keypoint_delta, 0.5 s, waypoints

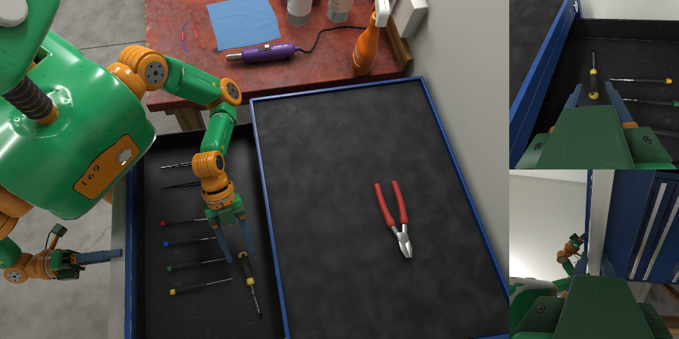R -339 791 120, 99 0 13, 0 100 0, 23. L -60 797 124, 25 68 -69, -94 0 -34, 43. Camera 855, -3 92 38, 100 3 0

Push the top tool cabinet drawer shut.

R525502505499524501499478500 L480399478480544553480544553
